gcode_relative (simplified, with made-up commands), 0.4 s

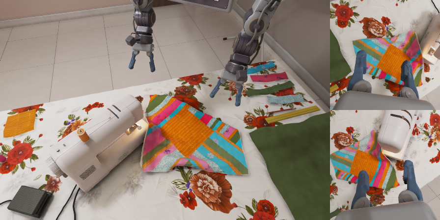R 398 -85 329, 53 13 -84, 24 -97 0, 72. L 413 249 329, 54 0 -84, 0 -100 0, 72. Base. Camera 895 261 841, -54 -27 -80, -44 90 -1

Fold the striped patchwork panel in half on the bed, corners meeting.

M100 (base) -24.2 85.2 -14.8
